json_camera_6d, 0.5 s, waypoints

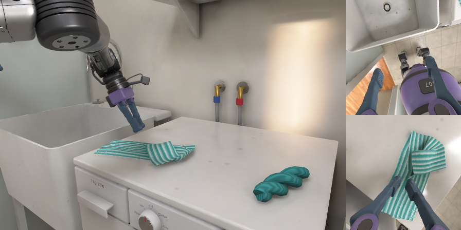R -106 34 726, 44 89 13, -14 21 -97, 12. L -563 -148 729, 2 97 24, 81 13 -58, 100. Camera 273, -2 -97 -24
{"right": {"position": [-0.106, 0.034, 0.726], "rotation": [0.888, -0.405, -0.215, -0.138, 0.211, -0.968], "gripper": 0.012}, "left": {"position": [-0.563, -0.148, 0.729], "rotation": [0.589, -0.209, 0.781, 0.808, 0.126, -0.576], "gripper": 0.100}}

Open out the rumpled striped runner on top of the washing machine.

{"right": {"position": [-0.111, 0.061, 0.745], "rotation": [0.859, -0.362, -0.361, -0.311, 0.191, -0.931], "gripper": 0.012}, "left": {"position": [-0.563, -0.148, 0.729], "rotation": [0.589, -0.208, 0.781, 0.808, 0.125, -0.576], "gripper": 0.100}}
